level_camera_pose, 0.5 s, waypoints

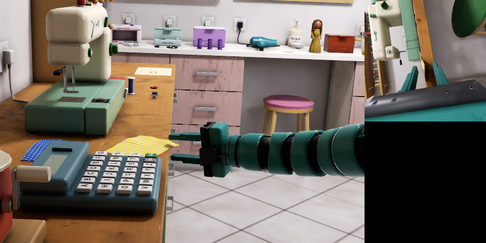R -1 336 1117, -89 10 44, 14 99 4, 38. Camera 334, 1 24 97, 100 -4 0
R500584529411510544514599504038

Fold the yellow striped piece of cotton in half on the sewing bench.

R500583529411509544514599508000
